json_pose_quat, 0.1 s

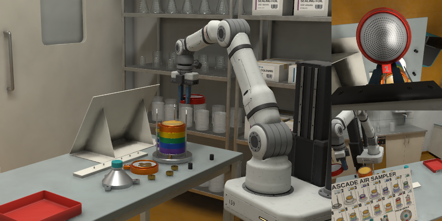R 1 -600 223, 1 0 -100, -38 93 -1, 23. Base. Camera 1144 1181 621, -50 -84 -20, -86 51 0
{"arm": {"position": [0.001, -0.600, 0.223], "rotation": [0.004, -0.192, 0.981, -0.003], "gripper": 0.023}, "base": [0.000, 0.000, 0.000]}

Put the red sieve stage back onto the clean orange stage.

{"arm": {"position": [0.031, -0.597, 0.240], "rotation": [0.006, 0.055, 0.998, 0.000], "gripper": 0.000}}
